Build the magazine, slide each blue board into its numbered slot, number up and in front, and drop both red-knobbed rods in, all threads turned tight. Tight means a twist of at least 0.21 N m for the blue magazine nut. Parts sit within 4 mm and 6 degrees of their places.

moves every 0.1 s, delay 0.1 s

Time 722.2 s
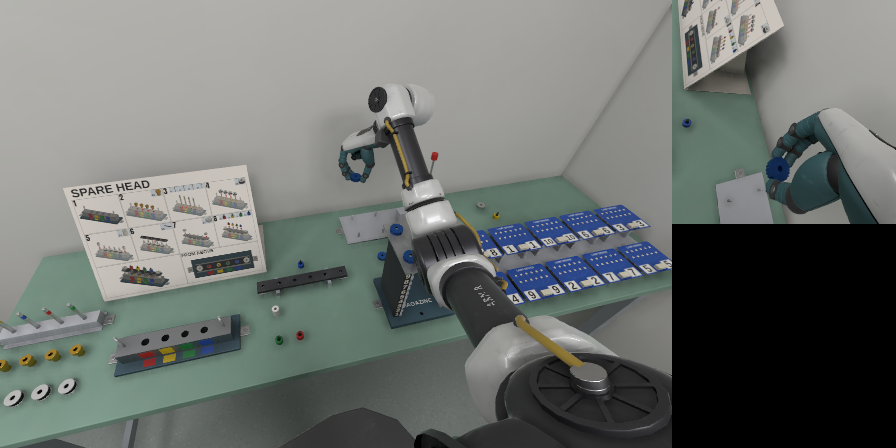C546 R517614405500600500408500540020t515527625i524563625m506562626r490542556l478542551e547594325 E472545

R511478500500480500500
R510479500500480500500
R509479500500482500500
R507482499500485500500
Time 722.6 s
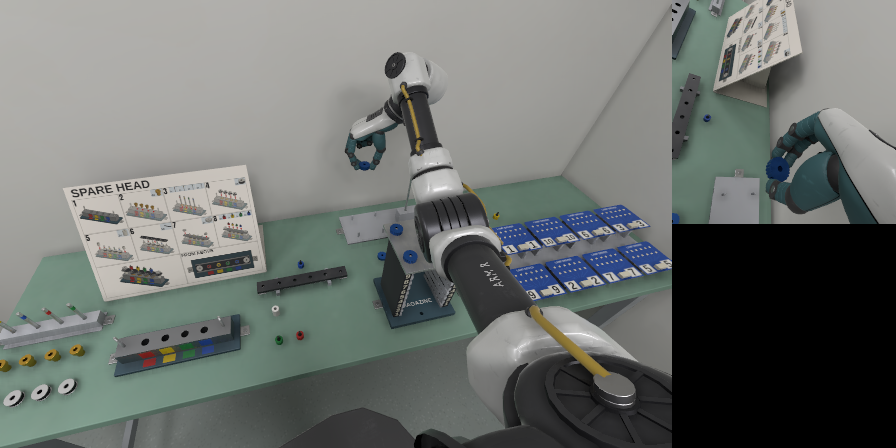C546 R521606406500600500401500514020t515527625i524563625m506562626r490542556l478542551e546582330 E472545

R505486499500488500500
R502492498
hold
R500499497500500499500
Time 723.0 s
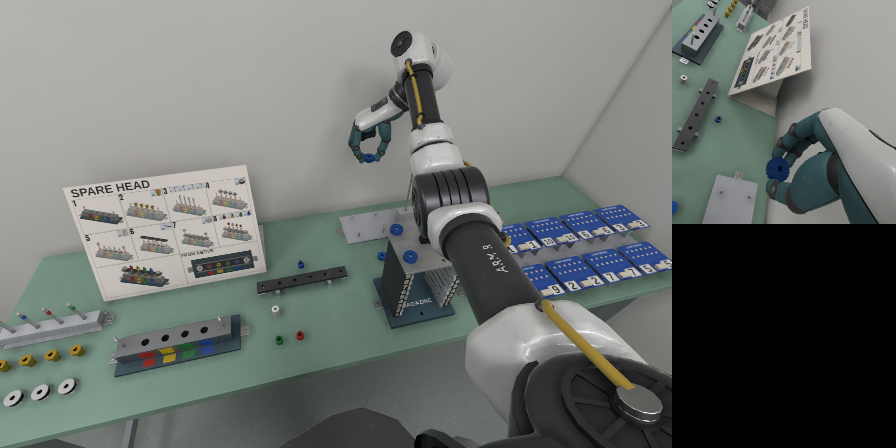C546 R523603406499600499400500503020t515527625i524563625m506562626r490542556l478542551e544575333 E472545

hold
Rm500491496r500501500
B498499500
B493498501
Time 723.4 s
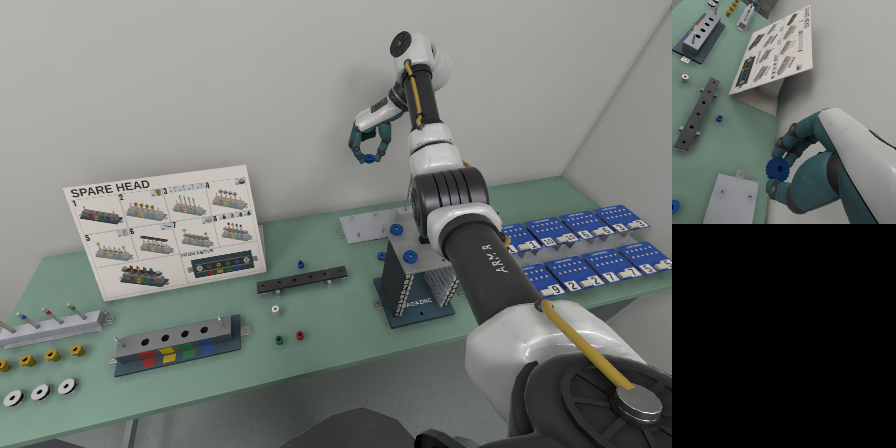C546 R523603406500600499400500503020t515527625i524563625m506562625r490543556l478542551e544575332 E472545

B485495503
B476492504
B468489505
B461487506
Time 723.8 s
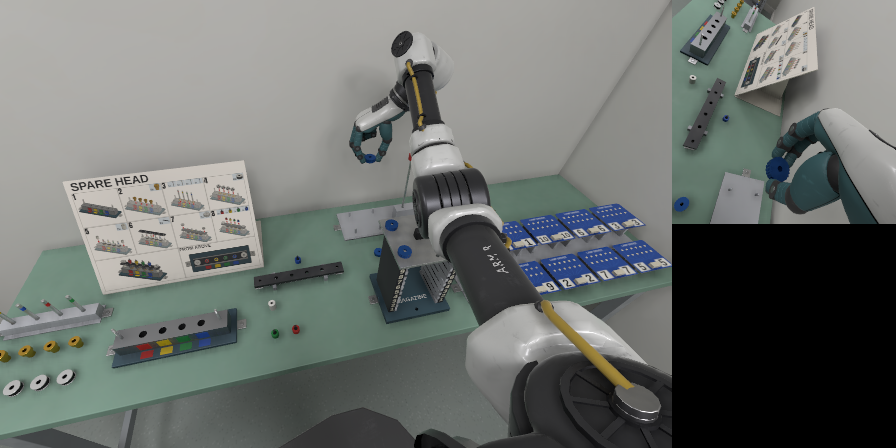C546 R524603405500600499400500503020t516527625i524563625m506562625r490543556l478542551e546576331 E472545

B455485508
B449483509
B446482509
B444481509
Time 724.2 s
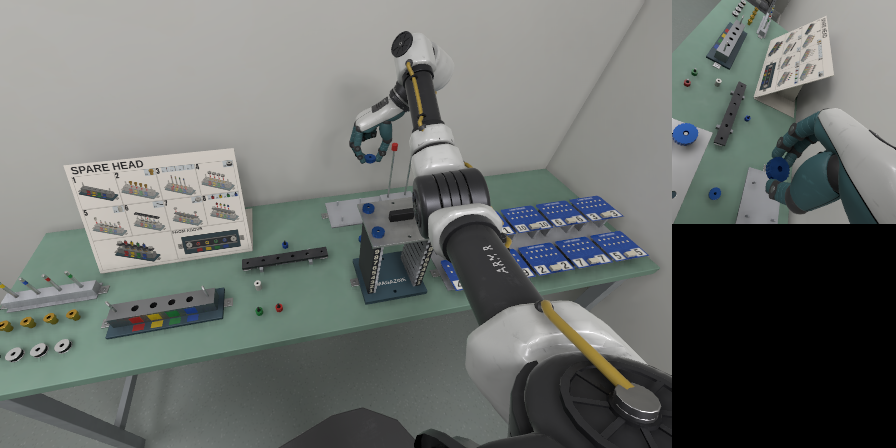C546 R523603406500600499400500503020t516527625i524563625m506562625r490543556l478542551e545576332 E472545

B443481509
B442481509
R499498498 B444481509
B446482509
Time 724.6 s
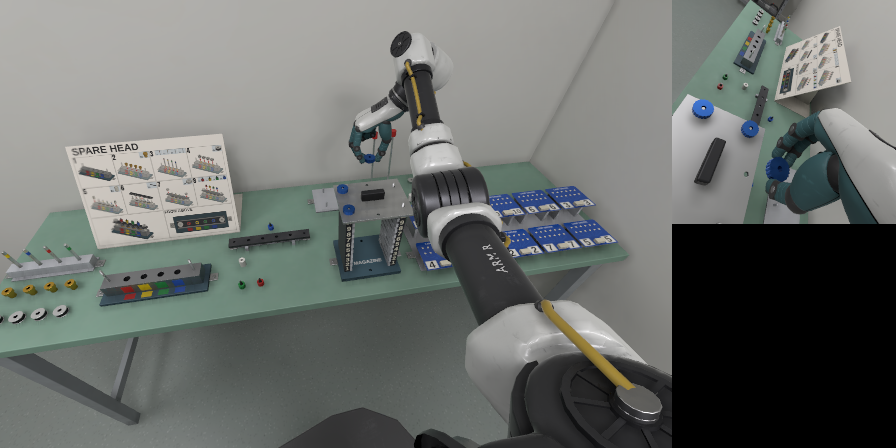C546 R523603406500600500400500503020t516527625i524563625m506562625r490543556l478542551e543575333 E472545

B449483509
B455485508
B460486507
B467489505
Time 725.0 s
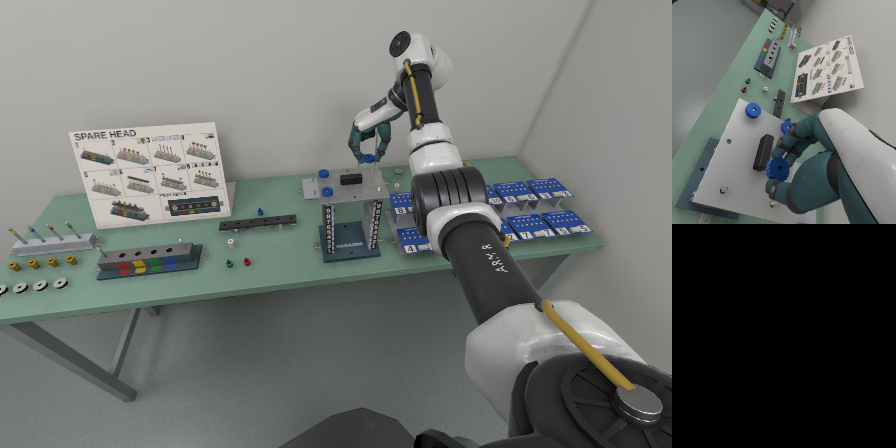C545 R522603406500600500400500503020t516527625i524563625m506562625r490543556l478542551e543575334 E472545

B475492504
Rt500517496i498492498m500490496 B483494503
B491497502
hold
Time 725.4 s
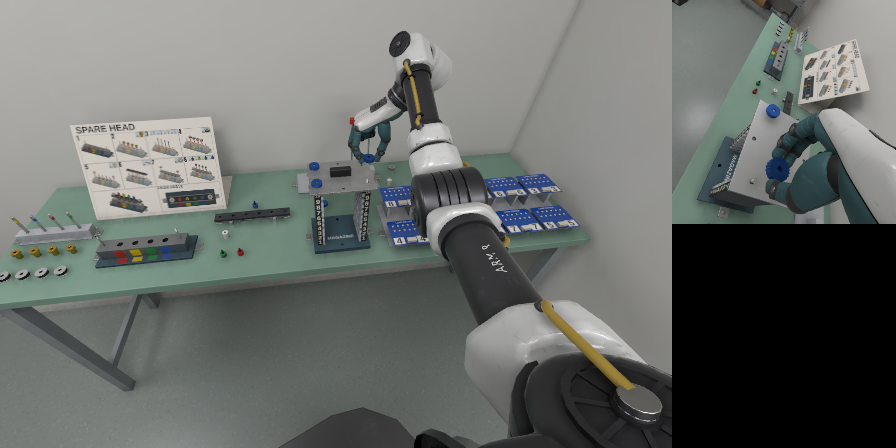C545 R522603406500600500400500503020t515527625i523563626m507561625r490543556l478542551e542575334 E472545

hold
hold
hold
hold
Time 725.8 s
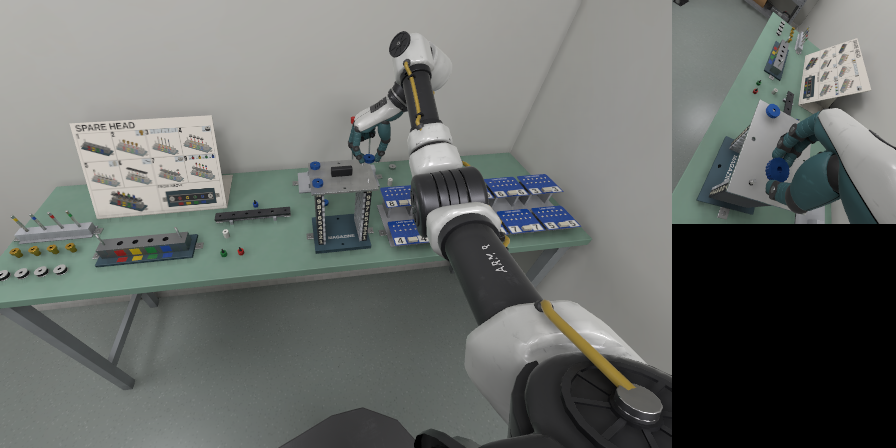C546 R523604406500600499400500503020t515527625i523563626m507561625r490543556l478542551e544575332 E472545

hold
hold
hold
hold
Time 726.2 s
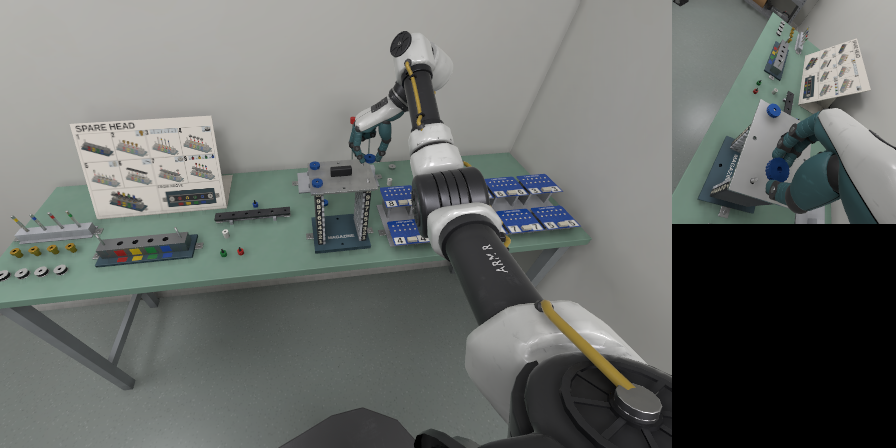C546 R523603406500600499400500503020t515527625i523563626m507561625r490543556l478542551e544575333 E472545

R500503498
R502509497
R503518497
R502522497501500500500
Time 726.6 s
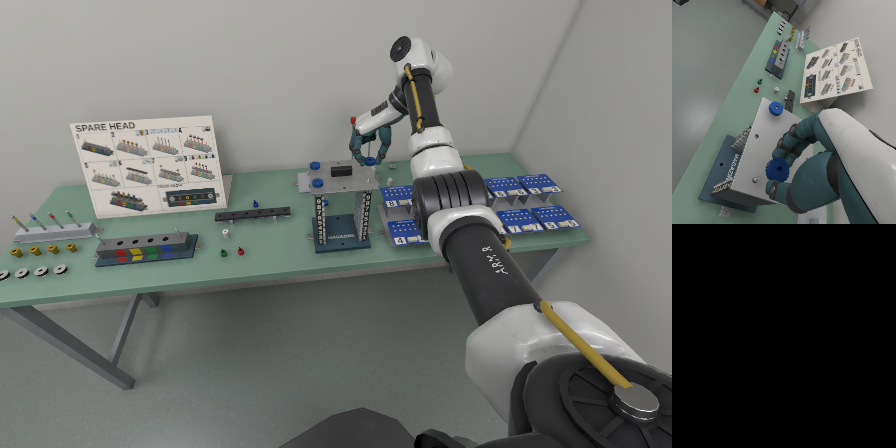C546 R524607406500600499400500503020t515527625i523563626m507561625r490543556l478542551e545577332 E472545

R500520497
R499514497
R499506498t502518495i499493498m499490495
hold
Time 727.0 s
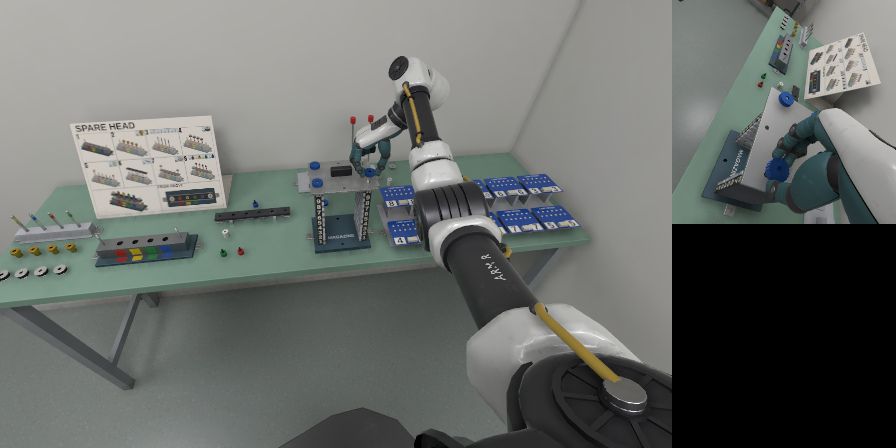C546 R524614406500600500400500503020t515527625i523563626m507561625r490543556l478542551e545581331 E472545

hold
hold
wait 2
R499497497
hold
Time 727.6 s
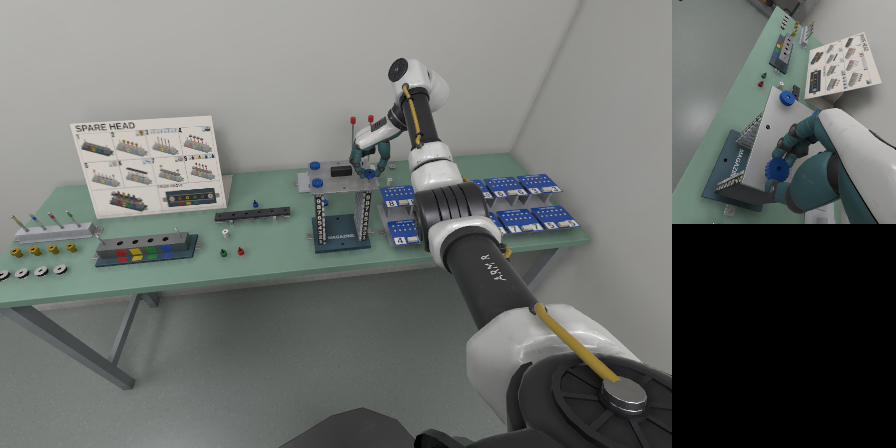C546 R524614406500600500400500503020t516527625i523563626m506561625r490543556l478542551e545581331 E472545

hold
R500498497t500518495m499491496
hold
hold
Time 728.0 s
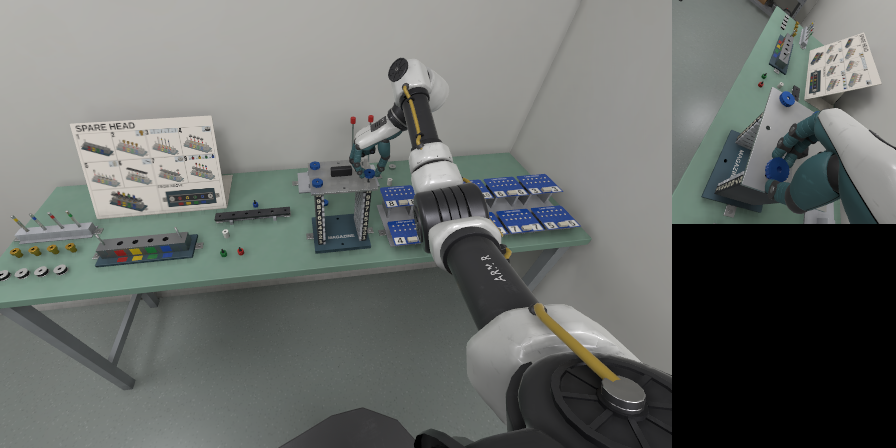C546 R524614406500600500400500503020t516527625i523563626m506561625r490543556l478542551e545582331 E472545

R499501499500501500500
R499503500
R499505500
R499505499
